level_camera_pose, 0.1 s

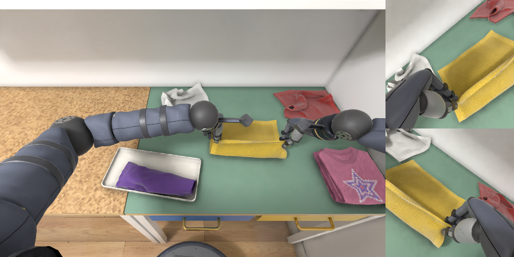R 317 534 355, -14 98 -10, -8 9 99, 0, tips 15 42 125, 23 53 126, 4 52 126, -13 47 121, -28 49 109. L 86 533 377, 13 99 -11, -20 -9 -98, 0, tips 15 -37 125, 22 -50 125, 4 -50 126, -12 -47 121, -28 -49 109. Base. Head 5 52. Camera 1402, 0 79 62, 100 0 0
R579633339486598490492509599000t500500500i500500500m500500500r500500500l500500500 L522633344513599489480491402000t500500500i500500500m500500500r500500500l500500500 B500500500 E500500

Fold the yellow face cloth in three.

R580635341488598487493512599000t503524491i497486495m501493497l500501500 L522635347511598485479488403000t503475490i497513495m501507496
